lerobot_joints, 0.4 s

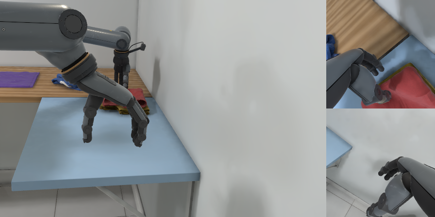R joints 125 109 -121 113 -89 54 -153, 518 -319 203, 0 0 -100, 100 0 0, 78, tips 17 0 124, 28 94 125, 6 94 125, -17 94 121. L joints 70 71 -75 62 86 -82 94, 641 510 69, -1 -44 -90, -4 -90 44, 48, tips 16 -15 123, 26 -79 125, 6 -79 125, -15 -79 121. Torso joints 540. Base. Camera 463 -949 478, 23 92 -32, 97 -22 7
{"right_j1.pos": 125.1, "right_j2.pos": 108.8, "right_j3.pos": -120.5, "right_j4.pos": 112.9, "right_j5.pos": -89.4, "right_j6.pos": 54.5, "right_j7.pos": -152.6, "right_grip.pos": 81, "right_thumb_x.pos": 16.6, "right_thumb_y.pos": -0.4, "right_thumb_z.pos": 124.0, "right_index_x.pos": 27.8, "right_index_y.pos": 93.5, "right_index_z.pos": 124.9, "right_middle_x.pos": 5.6, "right_middle_y.pos": 93.8, "right_middle_z.pos": 124.8, "right_ring_x.pos": -16.8, "right_ring_y.pos": 93.7, "right_ring_z.pos": 121.2, "left_j1.pos": 70.3, "left_j2.pos": 70.6, "left_j3.pos": -75.1, "left_j4.pos": 61.6, "left_j5.pos": 86.4, "left_j6.pos": -82.0, "left_j7.pos": 94.3, "left_grip.pos": 50, "left_thumb_x.pos": 16.4, "left_thumb_y.pos": -14.7, "left_thumb_z.pos": 123.5, "left_index_x.pos": 26.5, "left_index_y.pos": -78.9, "left_index_z.pos": 124.6, "left_middle_x.pos": 5.6, "left_middle_y.pos": -79.2, "left_middle_z.pos": 124.8, "left_ring_x.pos": -15.5, "left_ring_y.pos": -79.3, "left_ring_z.pos": 121.4, "t1.pos": 539.8, "forward.pos": 0.0, "left.pos": 0.0, "turn_left.pos": 0.0}

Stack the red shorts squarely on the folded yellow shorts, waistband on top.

{"right_j1.pos": 125.1, "right_j2.pos": 108.8, "right_j3.pos": -120.5, "right_j4.pos": 112.9, "right_j5.pos": -89.4, "right_j6.pos": 54.5, "right_j7.pos": -152.6, "right_grip.pos": 81, "right_thumb_x.pos": 16.7, "right_thumb_y.pos": -0.4, "right_thumb_z.pos": 124.0, "right_index_x.pos": 27.6, "right_index_y.pos": 93.7, "right_index_z.pos": 124.9, "right_middle_x.pos": 5.6, "right_middle_y.pos": 93.8, "right_middle_z.pos": 124.8, "right_ring_x.pos": -16.6, "right_ring_y.pos": 94.0, "right_ring_z.pos": 121.1, "left_j1.pos": 71.9, "left_j2.pos": 71.3, "left_j3.pos": -75.0, "left_j4.pos": 63.5, "left_j5.pos": 84.5, "left_j6.pos": -83.7, "left_j7.pos": 95.9, "left_grip.pos": 50, "left_thumb_x.pos": 16.5, "left_thumb_y.pos": -14.4, "left_thumb_z.pos": 123.5, "left_index_x.pos": 26.2, "left_index_y.pos": -79.1, "left_index_z.pos": 124.6, "left_middle_x.pos": 5.6, "left_middle_y.pos": -79.3, "left_middle_z.pos": 124.7, "left_ring_x.pos": -15.2, "left_ring_y.pos": -79.5, "left_ring_z.pos": 121.4, "t1.pos": 539.8, "forward.pos": 0.1, "left.pos": 0.0, "turn_left.pos": 0.0}
